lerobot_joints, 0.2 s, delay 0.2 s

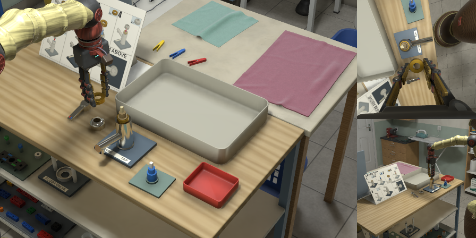R joints -22 9 15 87 0 69 -67, 560 207 207, 1 -1 -100, -100 1 -1, 42. Torso joints 71. Camera -201 -964 1299, 51 55 -66, 73 -69 -1
{"j1.pos": -21.5, "j2.pos": 8.7, "j3.pos": 14.7, "j4.pos": 87.0, "j5.pos": -0.5, "j6.pos": 69.2, "j7.pos": -67.5, "grip.pos": 32, "t1.pos": 71.4}

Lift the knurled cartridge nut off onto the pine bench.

{"j1.pos": -27.4, "j2.pos": 8.3, "j3.pos": 18.9, "j4.pos": 91.9, "j5.pos": 0.1, "j6.pos": 61.1, "j7.pos": -45.9, "grip.pos": 25, "t1.pos": 71.4}
